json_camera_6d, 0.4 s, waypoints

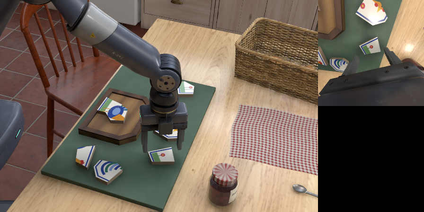R 8 101 1113, -3 78 63, 99 -7 12, 77. Base. Camera 849, 3 -78 -63
{"arm": {"position": [0.008, 0.101, 1.113], "rotation": [-0.136, -0.625, 0.768, 0.990, -0.065, 0.122], "gripper": 0.077}, "base": [0.000, 0.000, 0.000]}

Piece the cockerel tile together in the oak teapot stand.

{"arm": {"position": [0.007, 0.129, 1.137], "rotation": [-0.130, -0.625, 0.770, 0.991, -0.065, 0.114], "gripper": 0.077}, "base": [0.000, 0.000, 0.000]}
